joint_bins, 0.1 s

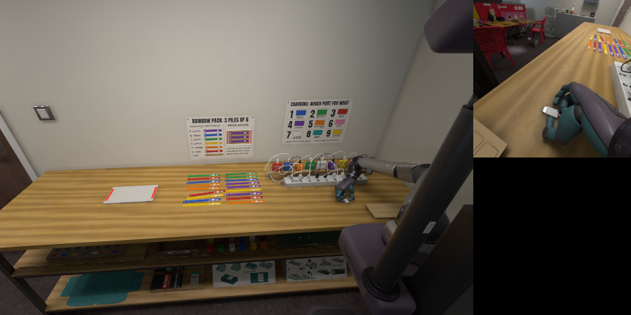R joints 40 96 67 55 137 -94 97, 505 -57 -3, -49 -10 -87, -20 98 0, 15, tips 17 26 106, 17 68 108, 6 43 74, -10 40 66, -22 39 60. Torso joints 723. Base. Camera -380 531 823, 85 0 -52, 0 -100 0

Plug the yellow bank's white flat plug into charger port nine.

128 128 128 128 128 128 128 27 128 133 128 128 123 128 128 128 128 128 128 128 128 128 128 128 128 128 128
